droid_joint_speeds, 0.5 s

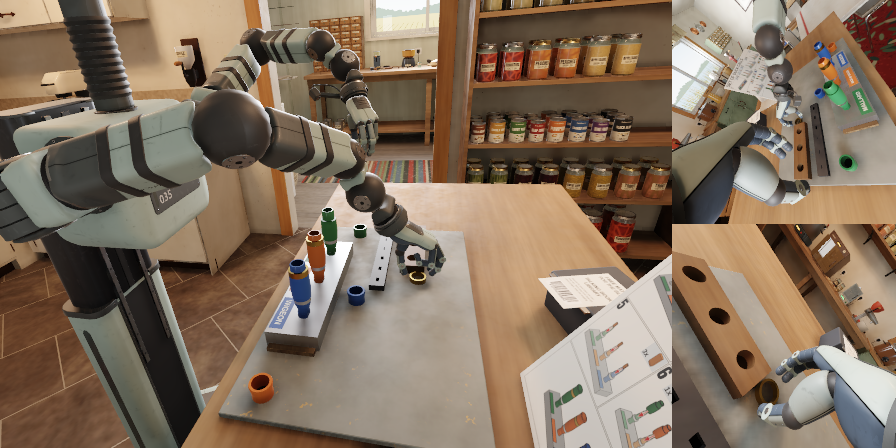R joints 107 -6 56 76 48 11 -17, 574 64 35, 0 0 -100, 98 21 0, 39, tips 13 13 105, 20 65 105, 5 65 106, -8 34 55. L joints 168 60 21 114 40 -35 -87, 435 277 218, 0 1 -100, -56 83 0, 39, tips 12 -13 105, 20 -65 106, 5 -65 105, -9 -34 55. Torso joints 727. Base. Camera 582 -566 460, -23 86 -45, 97 22 -8

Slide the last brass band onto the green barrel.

[-0.05, -0.02, -0.03, -0.03, -0.04, 0.02, -0.01, 0.51, 0.000, 0.000, 0.000, 0.000, 0.000, 0.000, 0.000, -0.001, -0.002, 0.000, 0.000, 0.000, 0.00, 0.00, 0.00, 0.00, 0.00, 0.00, 0.00, 0.52, 0.000, 0.000, 0.000, 0.000, 0.000, 0.000, 0.000, 0.000, 0.000, 0.000, 0.000, 0.000, 0.000, 0.000, 0.000, 0.000]
